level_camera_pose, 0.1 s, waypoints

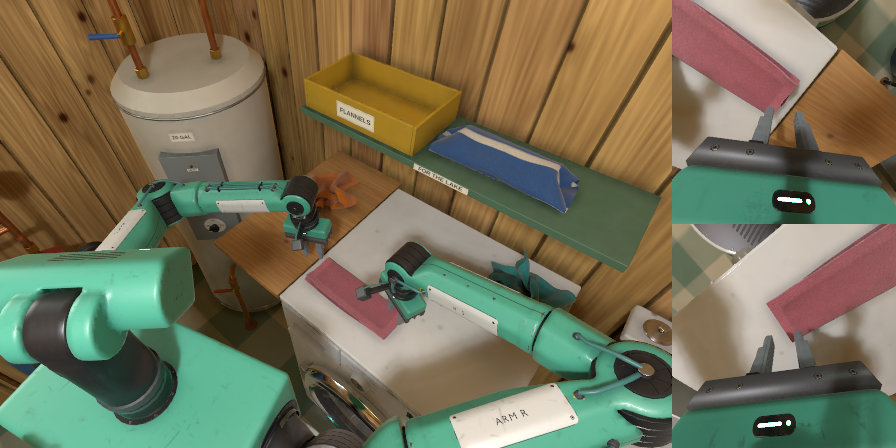R 119 814 439, -2 100 6, -44 -6 89, 30. L -83 809 615, 7 100 -1, -95 7 30, 31. Base. Camera 899, -2 75 66, 100 3 0
R530704360498600506456494589030 L479702404507600499405507530031 B500500500

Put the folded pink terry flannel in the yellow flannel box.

R529706360493599510446488583032 L480705404511599494410513542033
